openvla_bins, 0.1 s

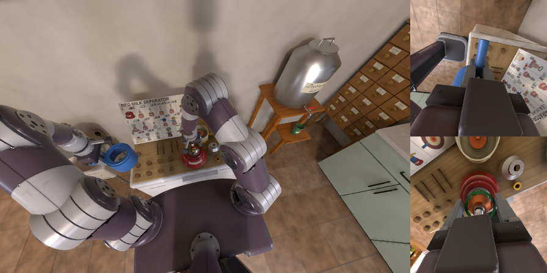R -70 39 805, 2 36 93, 100 7 -5, 73. L -467 114 637, 0 53 85, -22 -83 52, 18. Base. Camera 888, 0 -54 -84

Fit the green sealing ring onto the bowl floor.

127 130 128 141 128 127 171 128 128 128 128 128 128 0 128 128 128
